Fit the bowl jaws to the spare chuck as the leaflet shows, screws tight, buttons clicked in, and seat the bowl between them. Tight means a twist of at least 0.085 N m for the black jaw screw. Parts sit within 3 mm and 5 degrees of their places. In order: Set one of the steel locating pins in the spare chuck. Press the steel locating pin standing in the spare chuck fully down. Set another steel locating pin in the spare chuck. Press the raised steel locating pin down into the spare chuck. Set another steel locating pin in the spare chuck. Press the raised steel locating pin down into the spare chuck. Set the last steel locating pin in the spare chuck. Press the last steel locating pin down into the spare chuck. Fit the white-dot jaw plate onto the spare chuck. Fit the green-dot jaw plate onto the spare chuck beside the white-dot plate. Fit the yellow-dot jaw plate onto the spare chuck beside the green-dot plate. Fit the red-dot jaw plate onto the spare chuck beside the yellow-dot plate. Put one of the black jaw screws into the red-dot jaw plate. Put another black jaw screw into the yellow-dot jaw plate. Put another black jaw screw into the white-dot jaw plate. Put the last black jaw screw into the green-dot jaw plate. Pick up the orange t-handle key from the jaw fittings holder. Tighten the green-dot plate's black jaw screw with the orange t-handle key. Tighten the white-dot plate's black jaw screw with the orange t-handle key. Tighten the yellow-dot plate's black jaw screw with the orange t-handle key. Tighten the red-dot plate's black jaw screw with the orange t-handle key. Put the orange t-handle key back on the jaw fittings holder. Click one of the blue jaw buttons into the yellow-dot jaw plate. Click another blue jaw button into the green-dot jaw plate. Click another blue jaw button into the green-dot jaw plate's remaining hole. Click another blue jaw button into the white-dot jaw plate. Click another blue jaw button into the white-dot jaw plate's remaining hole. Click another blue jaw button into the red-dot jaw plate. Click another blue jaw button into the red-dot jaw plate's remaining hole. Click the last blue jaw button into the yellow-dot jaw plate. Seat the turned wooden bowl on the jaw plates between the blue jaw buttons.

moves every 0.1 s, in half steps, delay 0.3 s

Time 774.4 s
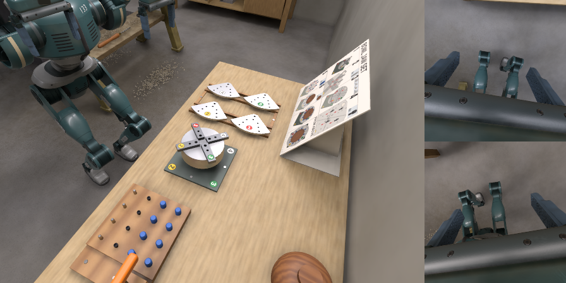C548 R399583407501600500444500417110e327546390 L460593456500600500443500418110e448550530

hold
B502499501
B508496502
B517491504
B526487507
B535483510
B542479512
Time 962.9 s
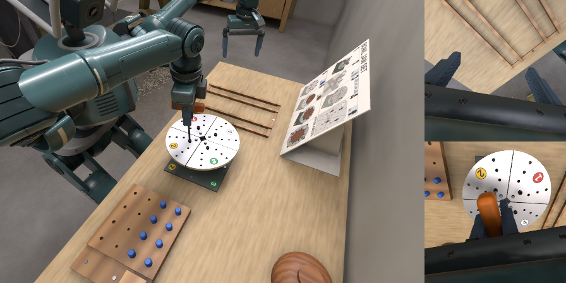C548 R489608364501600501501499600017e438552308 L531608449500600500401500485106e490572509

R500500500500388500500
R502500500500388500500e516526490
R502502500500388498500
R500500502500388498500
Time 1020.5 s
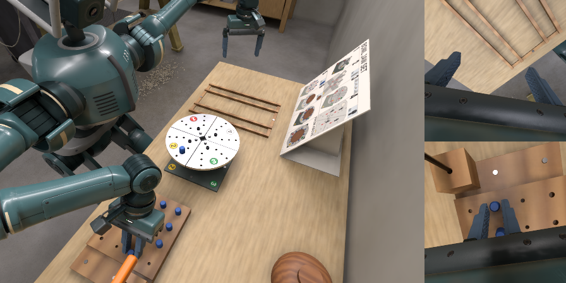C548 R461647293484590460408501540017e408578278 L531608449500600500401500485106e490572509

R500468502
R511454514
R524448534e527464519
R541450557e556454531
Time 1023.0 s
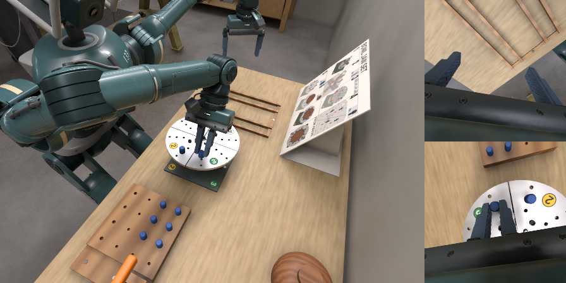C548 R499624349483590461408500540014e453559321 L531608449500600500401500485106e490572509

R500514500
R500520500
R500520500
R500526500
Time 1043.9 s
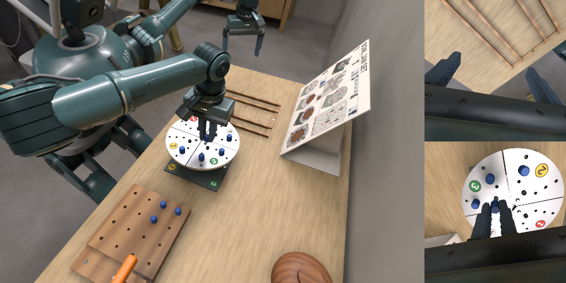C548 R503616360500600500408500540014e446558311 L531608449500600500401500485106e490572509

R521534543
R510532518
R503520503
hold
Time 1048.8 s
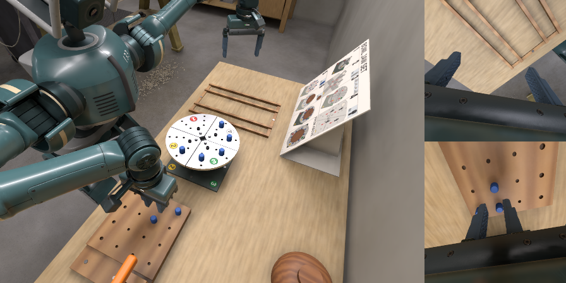C548 R471638316501600501409501540025e407575279 L530608449500600500401500485106e490572509

hold
hold
hold
hold
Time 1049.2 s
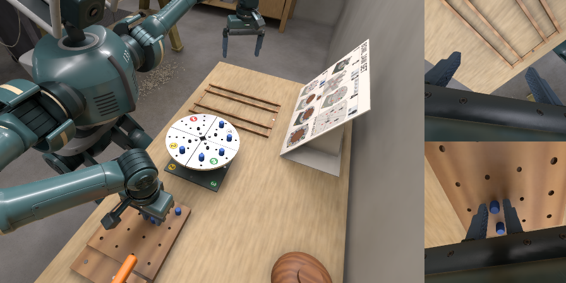C548 R470647314501600500408501540025e405579277 L531608449500600500401500485106e490572509

hold
R502498500
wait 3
R500500500500500500475
hold
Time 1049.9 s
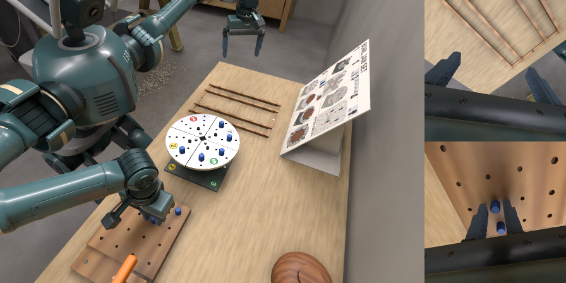C548 R470647314501600500408501540025e405579277 L531608449500600500401500485106e490572509

hold
hold
hold
hold
R500492500
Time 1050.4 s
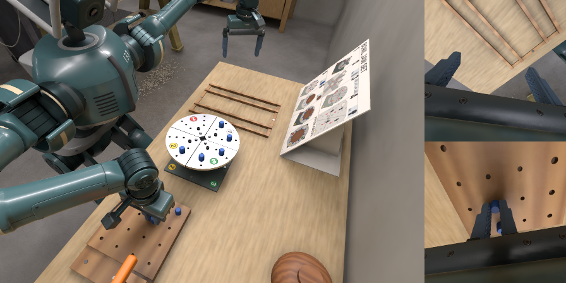C548 R470647314501600500408501540015e405579277 L531608449500600500401500485106e490572509

R500474502
R504450509
R511428524
R520420547
R529424569e552444534
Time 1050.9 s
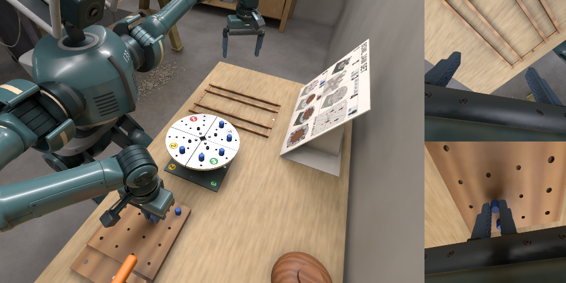C548 R470643314501600500409501540014e405578277 L531608449500600500401500485106e490572509

R535436587e564442544
R539448596e572446550
R542458600e573454554
R542466601e574458560
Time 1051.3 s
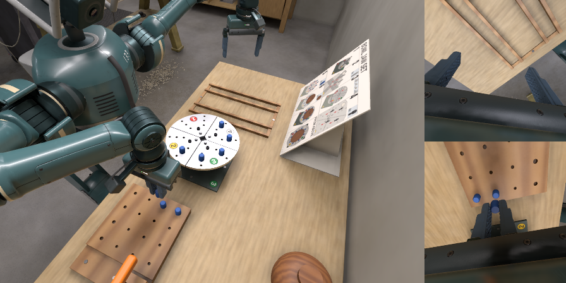C548 R475628325501600500408501540014e410570281 L531608449500600500401500485106e490572509

R542472603e573464566
R543478605e573470572
R543482605e570476577
R543488605e566482580
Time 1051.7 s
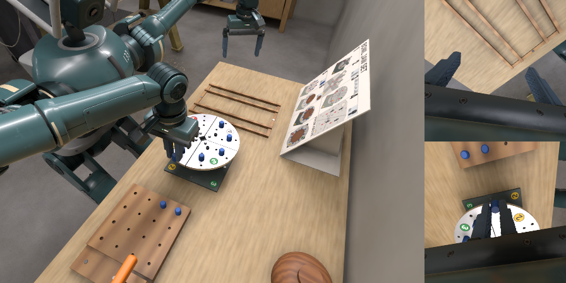C548 R483619346500600500408500540014e426559293 L531608449500600500401500485106e490572509

R545494607e565490584
R545502607e563498587
R538514594e554506579
R529528571e542512561
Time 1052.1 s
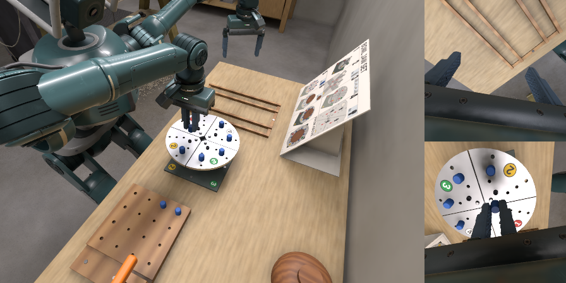C548 R492616369500600500408500540014e441554309 L531608449500600500401500485106e490572509

R520534545
R508530519
R501520504502500500500
R500508498
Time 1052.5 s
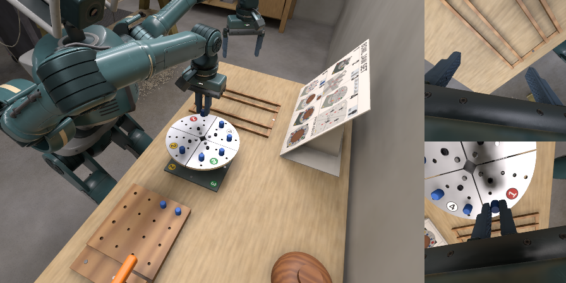C548 R499620387500600500408500540014e452555326 L531608449500600500401500485106e490572509

hold
hold
hold
hold
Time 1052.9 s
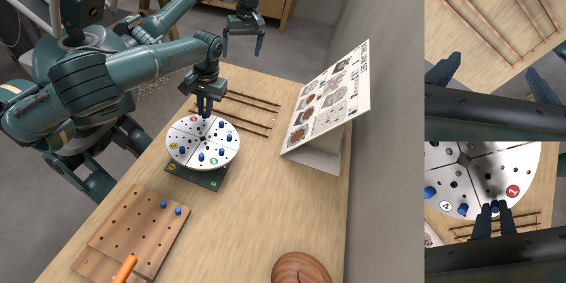C548 R499623388500600501408500540014e454557327 L531608449500600500401500485106e490572509

R500506500
R498512498
R498516498
R500514500
R500514500
R500518500
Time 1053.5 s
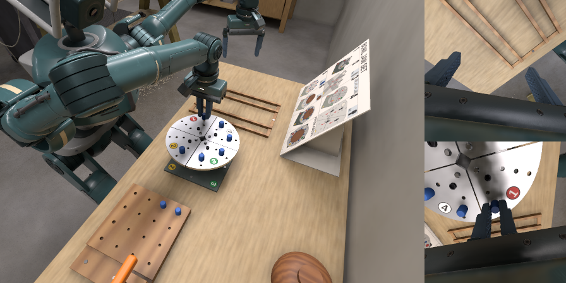C548 R499625388500600501408500540014e455557327 L531608449500600500401500485106e490572509

R500520500
R500526500
R500528500
R500524498
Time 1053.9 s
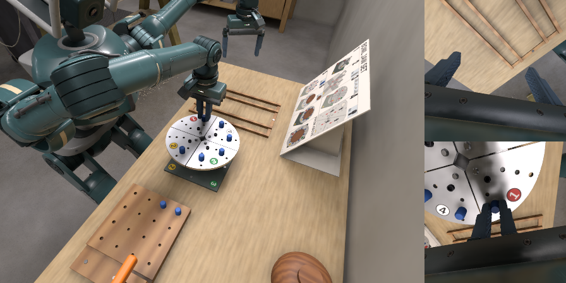C548 R499627388501600501408500540014e455558327 L530608449500600500401500485106e490572509

R500512498
R500500500
hold
R500498500
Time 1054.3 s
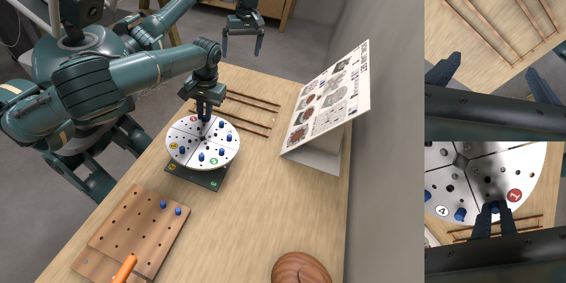C548 R499627388501600502408500540014e455558327 L530608449500600500401500485106e490572509

hold
hold
R500498500500500500511
hold
hold
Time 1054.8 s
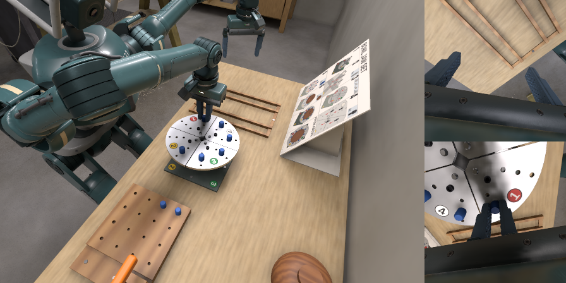C548 R499627388500600501408500540014e455558327 L531608449500600500401500485106e490572509

hold
R498490500
R500472500
R496460489
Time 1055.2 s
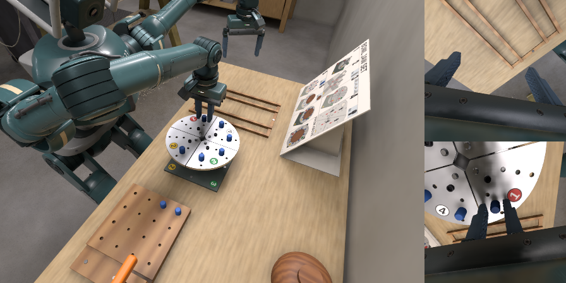C548 R499627388501600502408500540025e455558327 L531608449500600500401500485106e490572509

R489460470
R477470441e462482455
R466484415
R458498397498500500500
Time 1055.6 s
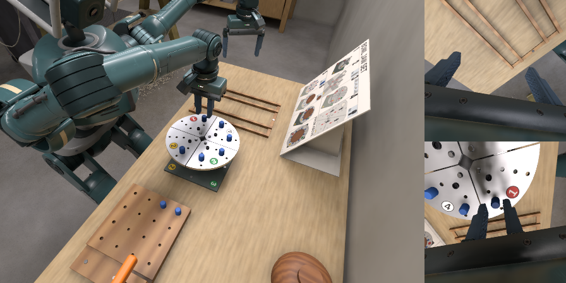C548 R499621386501600501408500540025e454557326 L531608449500600500401500485106e490572509

R456508391
R457516393
R457524395e432520422
R458530397e430524429
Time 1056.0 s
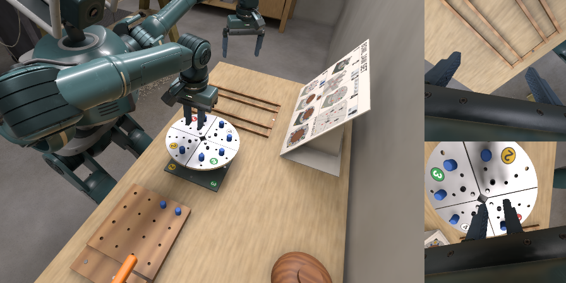C548 R492619368501600501408501540025e444555313 L531608449500600500401500485106e490572509

R458534399e429530433
R460542400e431540437
R463552404e433544443
R468562419
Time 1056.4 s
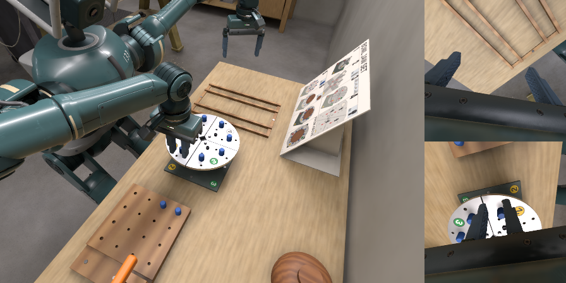C548 R483624346501600501408501540025e430559296 L531608449500600500401500485106e490572509

R475572440
R484574463
R492568483
R499546496
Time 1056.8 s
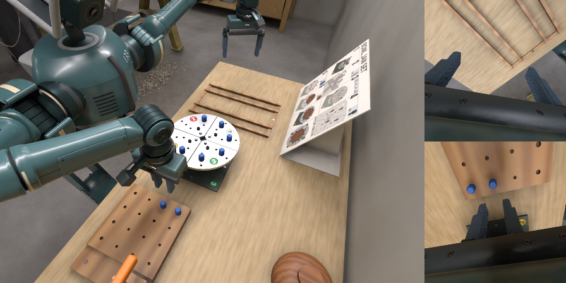C548 R476635328501600501408501540025e416568284 L530608449500600500401500485106e490572509

R500522502
hold
hold
hold
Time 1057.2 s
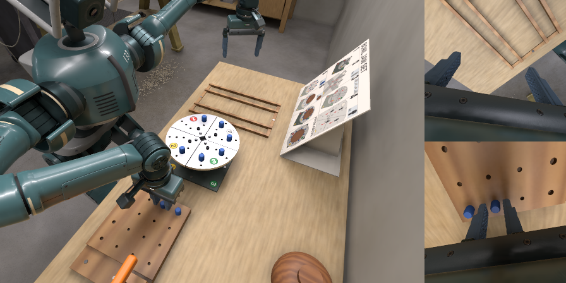C548 R475647324501600500408501540025e415575280 L531608449500600500401500485106e490572509

R502498500500500500475
hold
R500500500
hold
hold
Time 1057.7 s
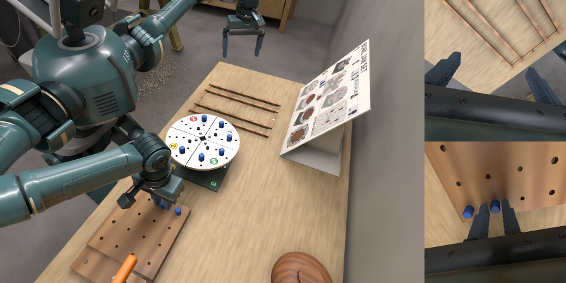C548 R475647324501600500408501540017e415575280 L531608449500600500401500485106e490572509

hold
R500492500
R500474500
R501450506e494474509
R504430520
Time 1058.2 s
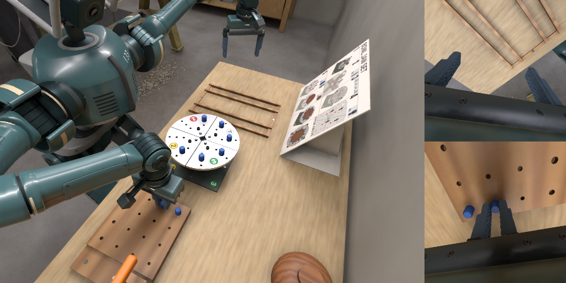C548 R475647324501600500408501540014e415575280 L531608449500600500401500485106e490572509

R509422541
R513426563
R517436578
R519446588e550452551
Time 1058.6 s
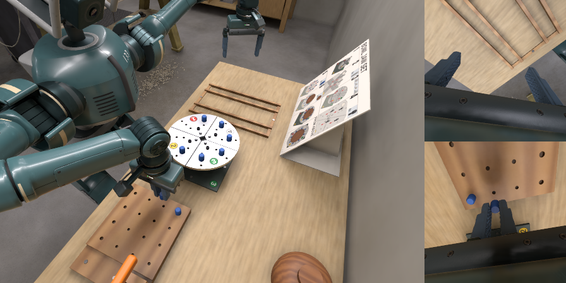C548 R475634328501600500408501540014e415569283 L530608449500600500401500485106e490572509

R520454594e553452556
R519462598e554458560
R519472600e556466564
R522480602e555472568
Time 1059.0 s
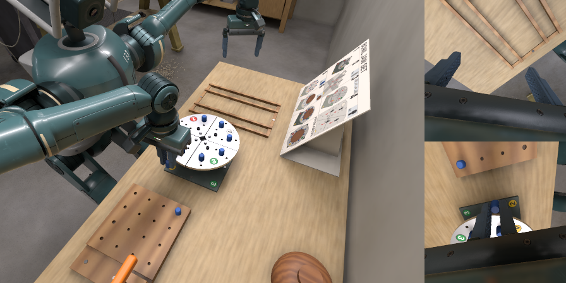C548 R478623344501600500408501540014e422561290 L531608449500600500401500485106e490572509

R522486602e556476572
R520494602e555482574
R517510590e549490565
R514526567e539500549
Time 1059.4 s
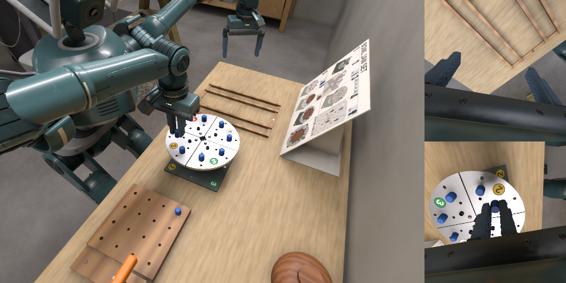C548 R482617365500600500408500540014e434553304 L531608449500600500401500485106e490572509

R508532537
R503528514502500500500
R500520502
hold
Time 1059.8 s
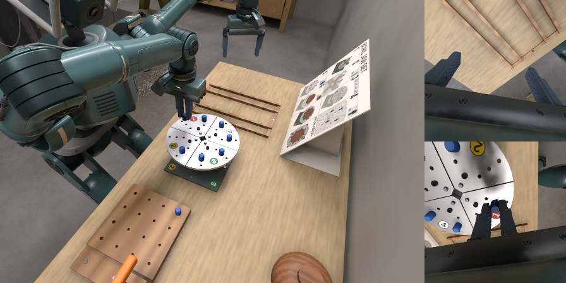C548 R485620381500600500408500540014e444551318 L531608449500600500401500485106e490572509

hold
R500500500
hold
hold
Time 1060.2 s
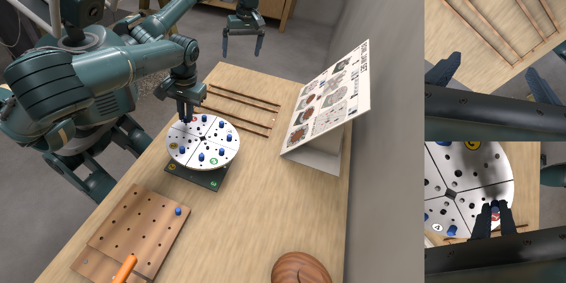C548 R486624382500600501408500540014e446552319 L531608449500600500401500485106e490572509

R500504500
R500510500
R500512500
R500512500
R500514500
R500518500
R500520500
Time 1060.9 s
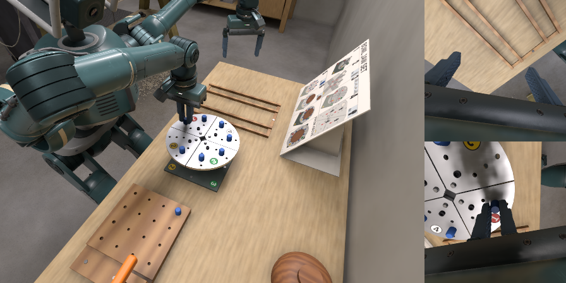C548 R486625382500600501408500540014e447553319 L531608449500600500401500485106e490572509

R500528500
hold
hold
R500512498
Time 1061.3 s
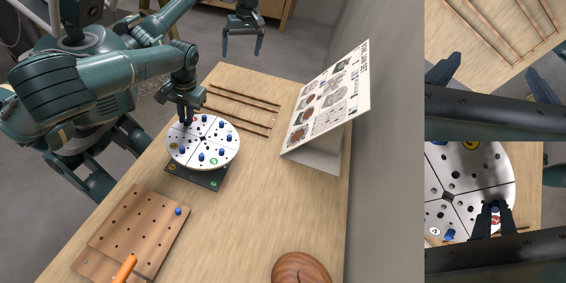C548 R486627382501600501408500540014e448554319 L530608449500600500401500485106e490572509

R500502498
R500498498
hold
hold
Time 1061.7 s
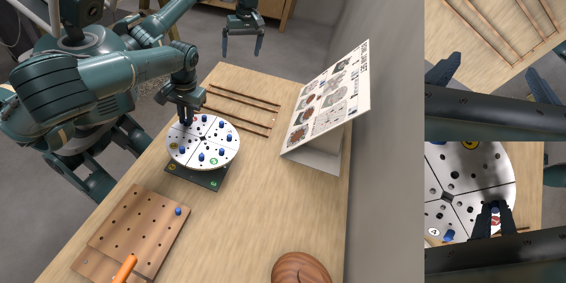C548 R486627382501600501408500540014e448554319 L530608449500600500401500485106e490572509

hold
R500498498500500500511
hold
hold
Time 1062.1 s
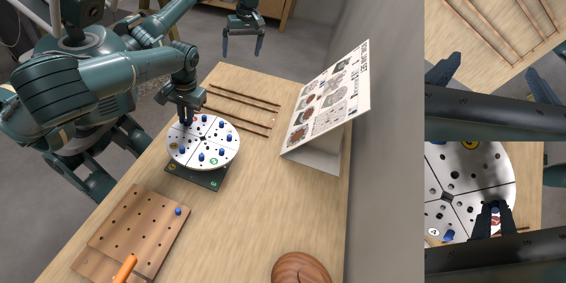C548 R486627382501600501408500540014e448554319 L531608449500600500401500485106e490572509

hold
R500498502
R500482500
R500464498
R498458482
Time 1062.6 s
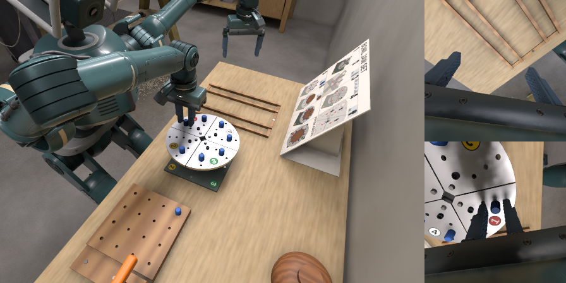C548 R486627382501600501408500540025e447554318 L531608449500600500401500485106e490572509

R498466462e473490477
R500480431
R498494406498500500500
R498506394
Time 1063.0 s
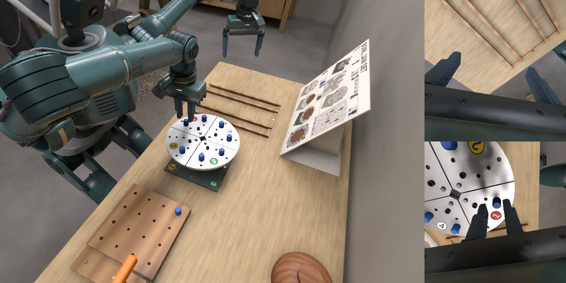C548 R485620380501600501408500540025e445552317 L531608449500600500401500485106e490572509

R498516394
R498522394e452528439
R496526395e451528443
R497532398e454532446
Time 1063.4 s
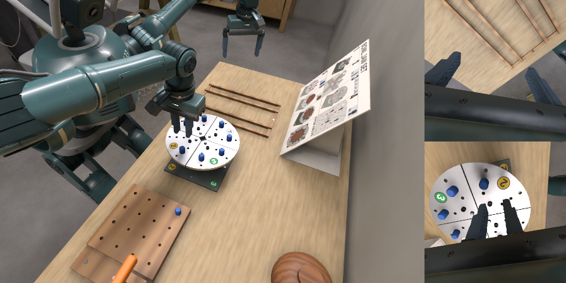C548 R485620358501600501408501540025e435556302 L531608449500600500401500485106e490572509

R497540400e459538451
R498548404e462540457
R499554410
R499562427
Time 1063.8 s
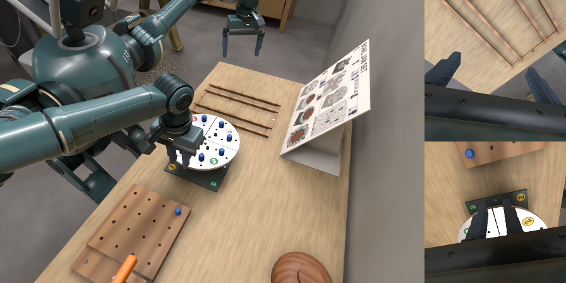C548 R485627336501600501408501540025e425563290 L531608449500600500401500485106e490572509

R499570449
R499566476
R498556492
R500534500
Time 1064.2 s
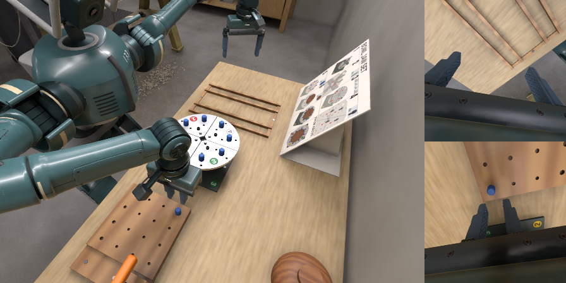C548 R485637322501600500408501540025e420570284 L531608449500600500401500485106e490572509

hold
hold
hold
R500500500500500500475
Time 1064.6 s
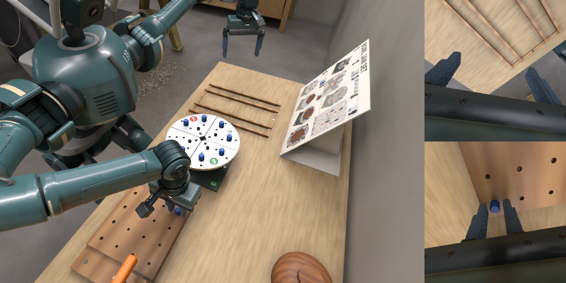C548 R485647320501600500408501540025e421575282 L531608449500600500401500485106e490572509

hold
hold
hold
hold
hold
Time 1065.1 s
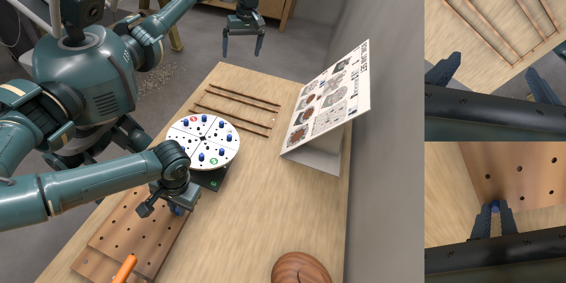C548 R485647320501600500408501540015e421575282 L531608449500600500401500485106e490572509

R500490500
R500474500e495484505
R500450508
R499430525
R496422548
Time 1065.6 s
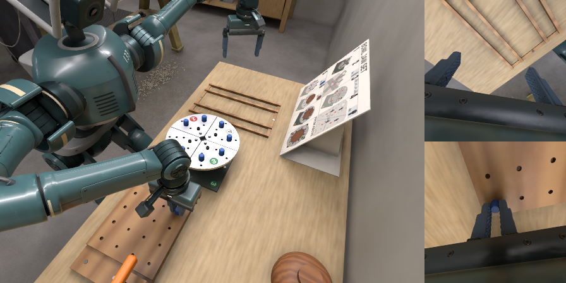C548 R485646320501600500408501540014e421575282 L531608449500600500401500485106e490572509

R494426569
R493434583
R491444592e527452541
R490454596e530454547
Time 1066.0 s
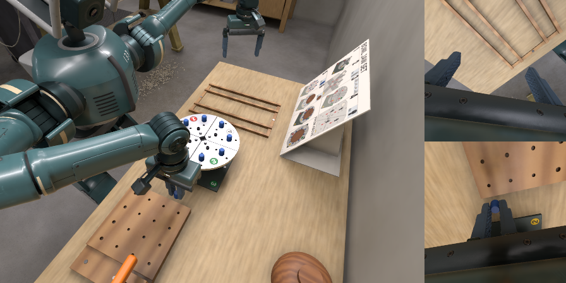C548 R484632327501600500408501540014e420569285 L531608449500600500401500485106e490572509

R491462600e533458550
R491472602e538464553
R491482602e541466557
R490500590e537476551
